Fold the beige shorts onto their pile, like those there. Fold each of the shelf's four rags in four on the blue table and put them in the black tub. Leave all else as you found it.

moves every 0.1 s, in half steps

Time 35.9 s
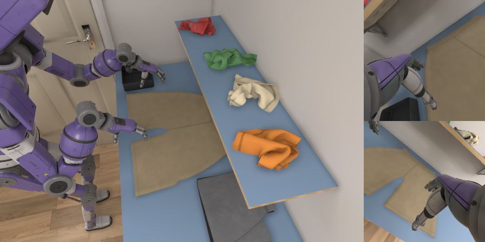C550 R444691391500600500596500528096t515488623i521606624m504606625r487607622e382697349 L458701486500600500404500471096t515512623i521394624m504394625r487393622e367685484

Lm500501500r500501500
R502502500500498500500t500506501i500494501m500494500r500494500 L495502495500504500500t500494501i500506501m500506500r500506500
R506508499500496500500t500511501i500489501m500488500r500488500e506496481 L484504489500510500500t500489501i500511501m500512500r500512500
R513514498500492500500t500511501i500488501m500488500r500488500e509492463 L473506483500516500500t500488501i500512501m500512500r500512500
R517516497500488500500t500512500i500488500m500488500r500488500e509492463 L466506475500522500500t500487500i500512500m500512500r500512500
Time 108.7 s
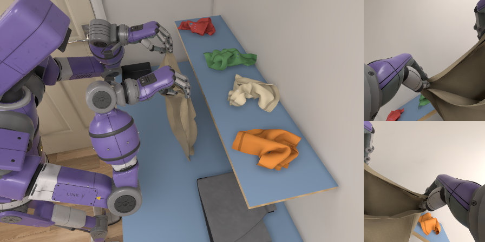C550 R500611373566571525566430526000t515537625i522550626m505552627r488547622e457660318 L488611423570571507429571494000t516464624i521452625m505452626r487453621e418654461

hold
hold
hold
hold
hold
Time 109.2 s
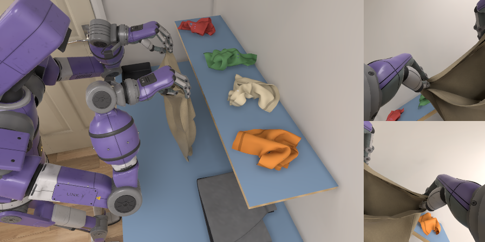C550 R500611373566571525566430526000t515537625i522550626m505552627r488547622e457660318 L488611423570571507429571494000t516464624i521452625m505452626r487453621e418654461

hold
hold
hold
hold
hold
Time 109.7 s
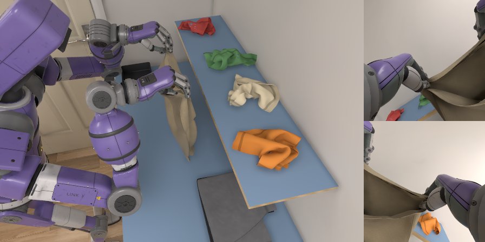C550 R500611373566571525566430526000t515537625i522550626m505552627r488547622e457660318 L488611423570571507429571494000t516464624i521452625m505452626r487453621e418654461

hold
hold
hold
hold
hold
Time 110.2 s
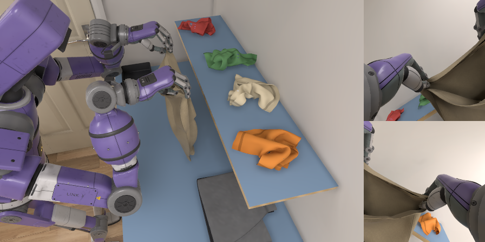C550 R500611373566571525566430526000t515537625i522550626m505552627r488547622e457660318 L488611423570571507429571494000t516464624i521452625m505452626r487453621e418654461

hold
hold
hold
hold
hold
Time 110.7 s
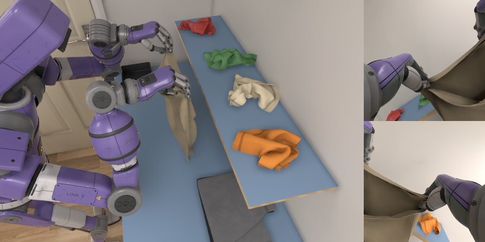C550 R500611373566571525566430526000t515537625i522550626m505552627r488547622e457660318 L488611423570571507429571494000t516464624i521452625m505452626r487453621e418654461

hold
hold
hold
hold
hold
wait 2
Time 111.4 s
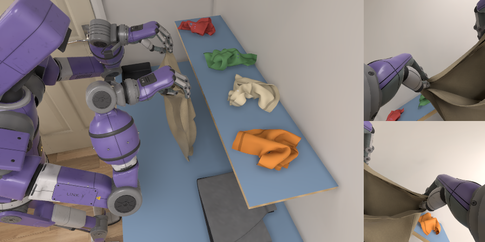C550 R500611373566571525566430526000t515537625i522550626m505552627r488547622e457660318 L488611423570571507429571494000t516464624i521452625m505452626r487453621e418654461

hold
hold
hold
hold
hold
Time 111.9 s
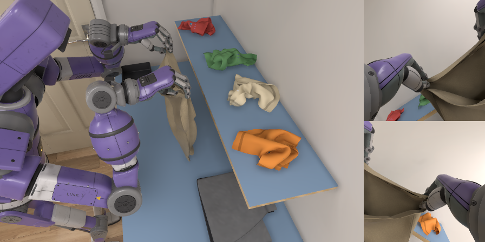C550 R500611373566571525566430526000t515537625i522550626m505552627r488547622e457660318 L488611423570571507429571494000t516464624i521452625m505452626r487453621e418654461

hold
hold
hold
R500496498 L500498500
R500484498 L500484500
R498472500 L498470500
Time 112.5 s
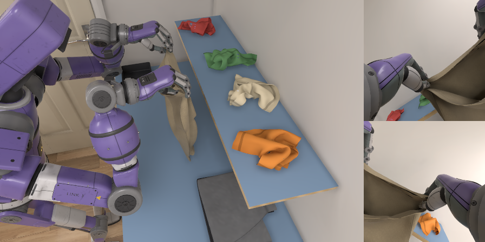C550 R500610373566571525566429526000t515537625i522550626m505552627r488547622e458659319 L488610423570571507429571494000t516464624i521452625m505452626r487453621e419653461

R498464500e519462497 L498464500
R500466500e521456484 L500466502
R500480500e513472486 L500480500
Re505492495 L500494500
R500498500
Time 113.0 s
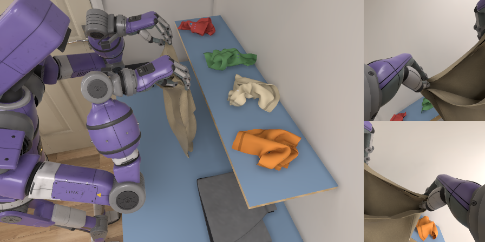C550 R500603373566571525566430526000t515537625i522550626m505552627r488547622e462651317 L488603423570571507429571494000t516464624i521452625m505452626r487453621e422648460

hold
hold
hold
hold
B495496500
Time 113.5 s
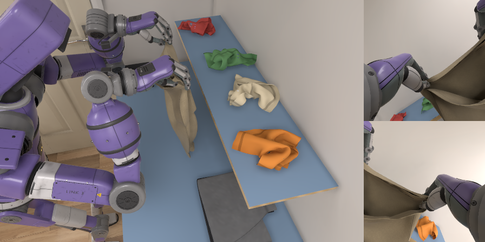C550 R500603373566571525566430526000t515537625i522550626m505552627r488547622e462651317 L488603424570571507429571494000t516464624i521452625m505452626r487453621e422648460

B484489500
L495496495500500498500 B472481500
R490496490502500498500 B462474500
B456471500
B458472500
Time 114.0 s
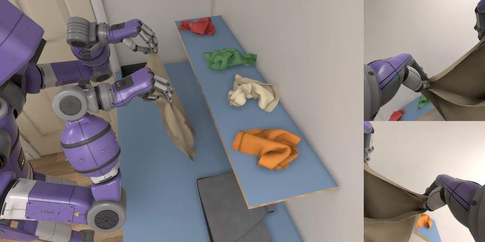C550 R486603358566571526566429525000t515537625i522550626m505552627r488547622e448651303 L475603409571570507430571494000t516464624i521452625m505452626r487453621e409648446

B464476500
B473482500
B485490500
L503502505 B496496500
B499496500
